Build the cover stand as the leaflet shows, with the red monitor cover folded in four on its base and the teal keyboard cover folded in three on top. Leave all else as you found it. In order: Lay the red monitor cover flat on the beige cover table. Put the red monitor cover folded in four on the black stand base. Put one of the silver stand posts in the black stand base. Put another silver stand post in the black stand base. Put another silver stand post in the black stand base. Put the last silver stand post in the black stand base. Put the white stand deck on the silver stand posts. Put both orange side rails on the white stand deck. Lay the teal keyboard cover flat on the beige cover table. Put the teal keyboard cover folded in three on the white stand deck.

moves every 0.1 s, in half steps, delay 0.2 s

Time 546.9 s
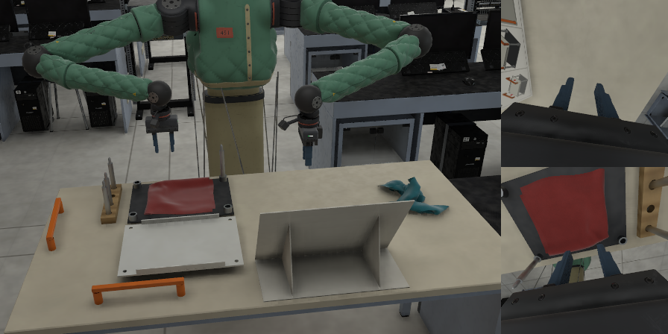C527 R413708694500600500401500489045e301635745 L539700652500600500494500600038e639620727

R398500450
R399498452
R397498453
R401502453
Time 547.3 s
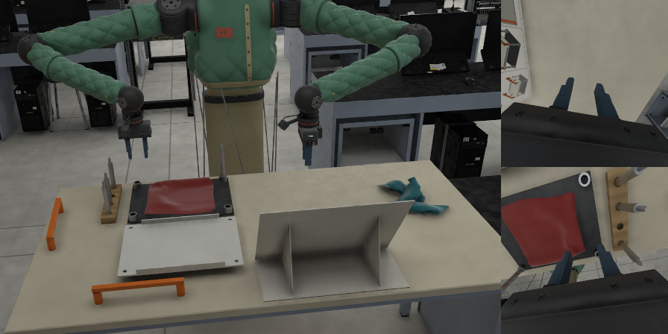C527 R391709683500600500401500489045e293628758 L539700652500600500494500600038e639620727

R409508456
R430510466
R453510480e502498495
R478506490e505500487
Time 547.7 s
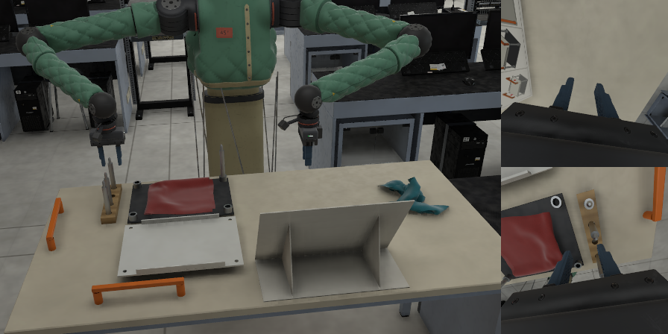C527 R370710673500600500401500490045e290623766 L539700652500600500494500600038e639620727

hold
hold
hold
hold
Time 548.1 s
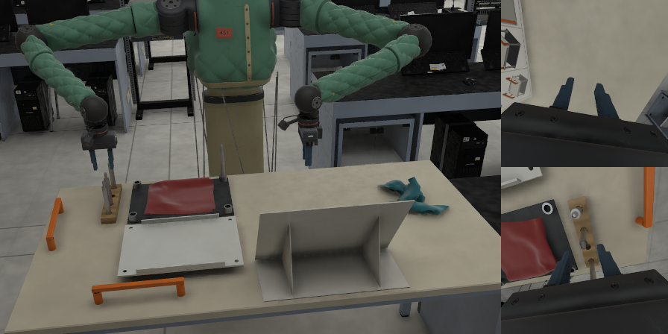C527 R366712671500600500401500489045e289622767 L539700652500600500494500600038e639620727

hold
hold
R503496503
hold
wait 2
